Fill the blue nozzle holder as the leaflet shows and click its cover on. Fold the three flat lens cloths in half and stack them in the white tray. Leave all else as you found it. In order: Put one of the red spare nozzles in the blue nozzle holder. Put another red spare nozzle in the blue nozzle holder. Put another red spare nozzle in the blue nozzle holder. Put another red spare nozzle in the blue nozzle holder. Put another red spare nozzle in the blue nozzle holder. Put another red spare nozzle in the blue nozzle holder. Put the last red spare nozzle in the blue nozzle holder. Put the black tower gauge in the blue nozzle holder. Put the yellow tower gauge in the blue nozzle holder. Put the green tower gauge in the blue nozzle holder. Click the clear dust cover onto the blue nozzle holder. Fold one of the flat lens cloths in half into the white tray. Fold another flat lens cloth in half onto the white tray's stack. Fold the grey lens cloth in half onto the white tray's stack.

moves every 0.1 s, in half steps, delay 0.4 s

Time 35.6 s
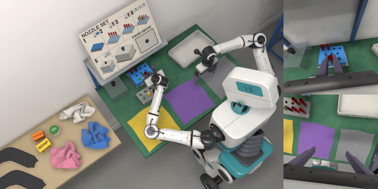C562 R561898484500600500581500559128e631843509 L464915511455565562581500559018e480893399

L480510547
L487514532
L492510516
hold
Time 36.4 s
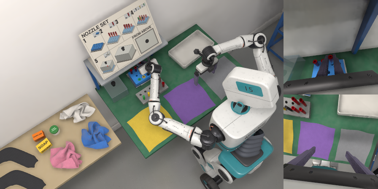C562 R561898484500600500581500559128e631843509 L456917530455564562581500559018e486893416

L500508500e499498498
L500510500e499502498
L502514499
L502516499
L500518500
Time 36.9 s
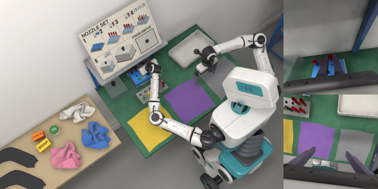C562 R561898484500600500581500559128e631843509 L456918530455564562581500559018e486893416

L500520500
L500518500
L500514500
L500512500
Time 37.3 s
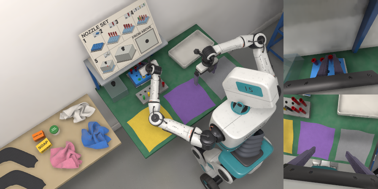C562 R561898484500600500581500559128e631843509 L456921530455564562581500559018e486895415

hold
hold
hold
hold
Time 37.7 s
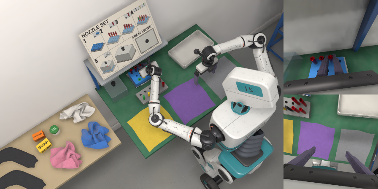C562 R561898484500600500581500559128e631843509 L456925530455564562581500559018e486896415

L500502500500500500510
L500500500500500500507
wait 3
L500498500
L502492499
L504484495
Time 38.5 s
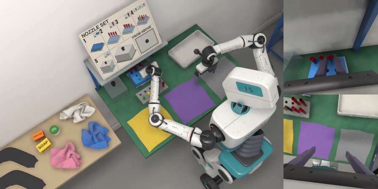C562 R561898484500600500581500559128e631843508 L456925530455564562581500559025e486896415

L504476492
L506470491
L508470491
L508474491
L504486492
